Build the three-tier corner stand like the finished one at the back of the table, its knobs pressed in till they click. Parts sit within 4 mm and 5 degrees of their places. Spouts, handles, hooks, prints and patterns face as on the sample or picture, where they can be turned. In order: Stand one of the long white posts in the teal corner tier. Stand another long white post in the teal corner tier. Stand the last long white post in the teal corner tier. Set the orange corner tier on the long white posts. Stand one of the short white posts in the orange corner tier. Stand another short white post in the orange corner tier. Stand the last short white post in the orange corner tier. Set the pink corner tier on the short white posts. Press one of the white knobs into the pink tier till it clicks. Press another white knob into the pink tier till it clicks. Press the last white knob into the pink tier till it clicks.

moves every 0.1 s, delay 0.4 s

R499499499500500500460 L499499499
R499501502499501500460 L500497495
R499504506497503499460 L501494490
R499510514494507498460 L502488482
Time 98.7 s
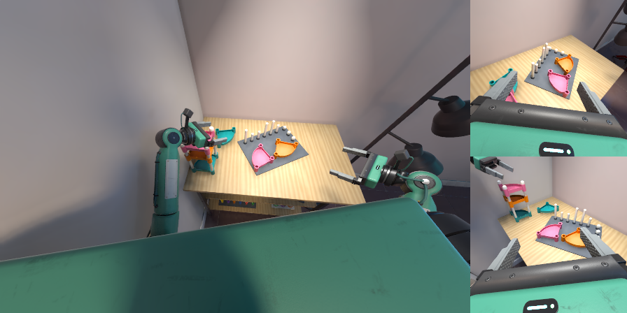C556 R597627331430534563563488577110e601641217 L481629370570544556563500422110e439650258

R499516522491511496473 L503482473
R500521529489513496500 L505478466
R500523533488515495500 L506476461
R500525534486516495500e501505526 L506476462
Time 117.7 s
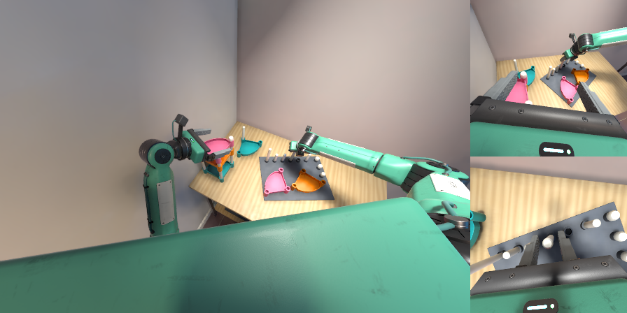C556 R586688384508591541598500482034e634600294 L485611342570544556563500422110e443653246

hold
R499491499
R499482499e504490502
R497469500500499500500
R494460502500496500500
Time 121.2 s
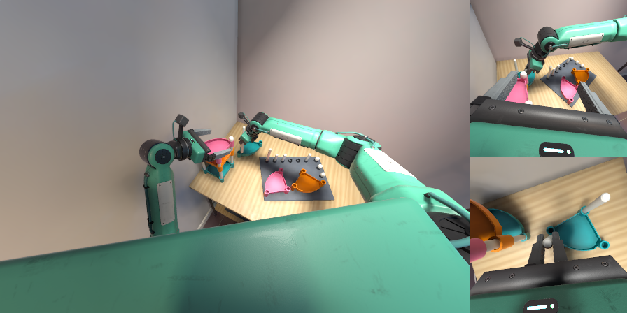C556 R507674392466591524558500582014e598604323 L485611342570544556563500422110e443653246

R500508499501500500500
R500509499
R500511499
R499511499
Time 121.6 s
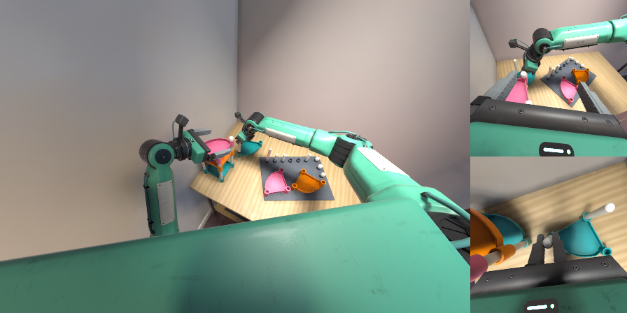C556 R503676394466591523557501582014e593605324 L485611342570544556563500422110e443653246

R500513498
R500516499
R500517499
R500516500
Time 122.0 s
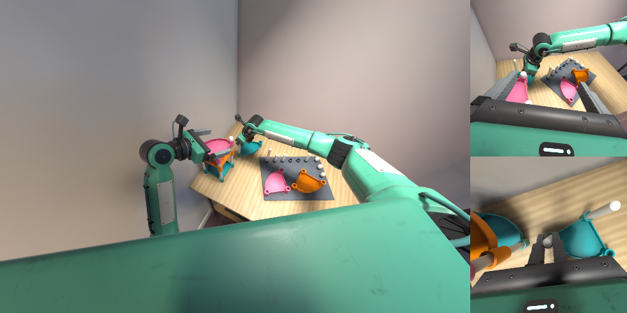C556 R503680395466591524558500582014e592607324 L485611342570544556563500422110e443653246

R500515499
hold
hold
hold
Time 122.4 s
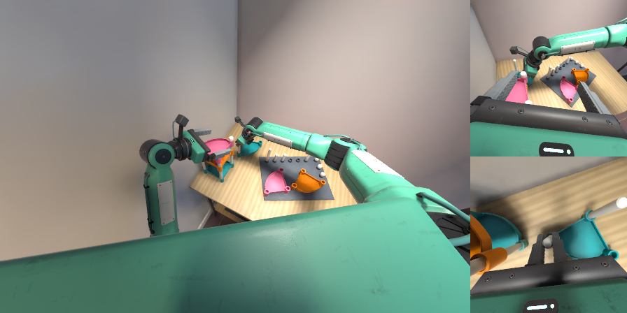C556 R503684395466591524558500582014e591608324 L485611342570544556563500422110e443653247

R500519499
R501522499
hold
R500523499500500499500
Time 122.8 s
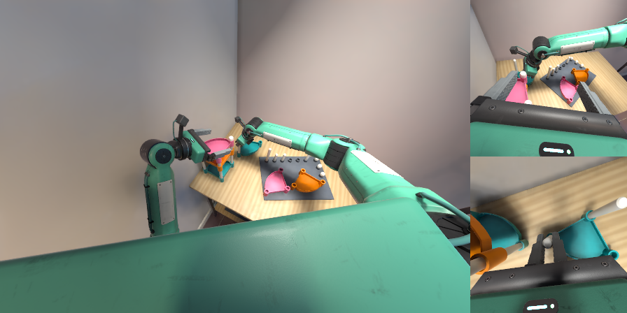C555 R503684396466591524558500582014e590608325 L485611343570544556563500422110e443653248

R500523500
hold
R500521499
R500511498
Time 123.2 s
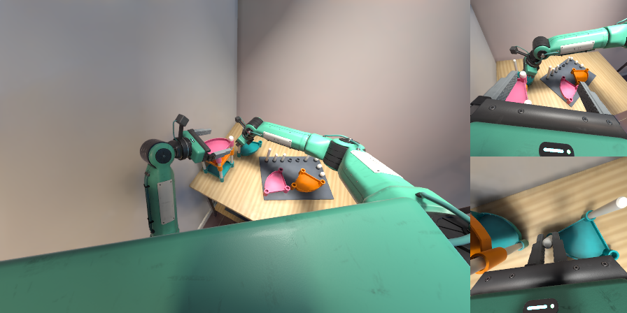C555 R503684397465591524558500582014e590609326 L485611343570544556563500422110e443653249

R499501498e503497501
R499499498
R499499498500500500520
hold
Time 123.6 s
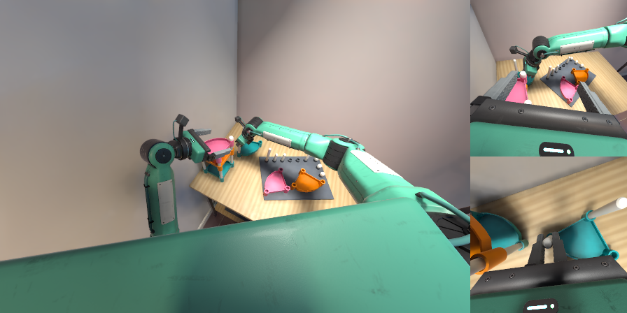C555 R503684397465591524557501582014e590609326 L485611343570544556563500422110e443653248

hold
hold
hold
hold
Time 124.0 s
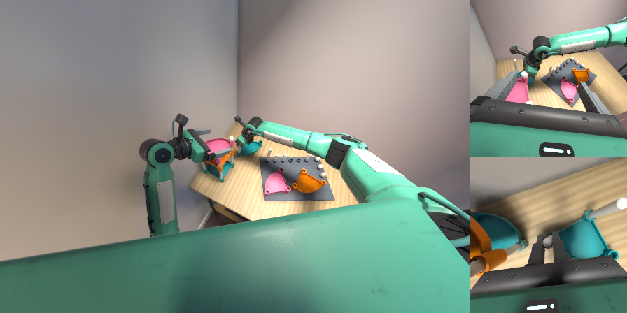C556 R503683394466591524558500582016e591607324 L485611342570544556563500422110e443653246

R500499499
R500497499
R500492499
R500485499
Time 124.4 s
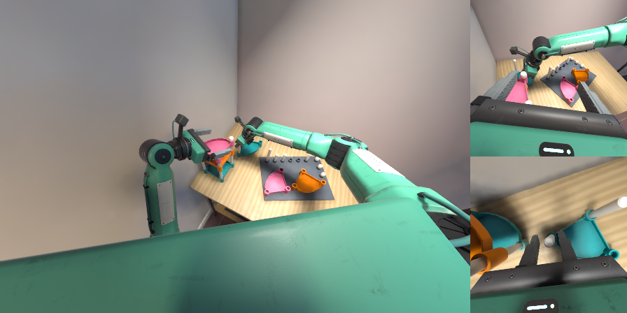C556 R503683394466591524558500582034e591607324 L485611342570544556563500422110e443653246

R501479498
R503474497500501500500
R509476496500504500500
R517482495500508500500
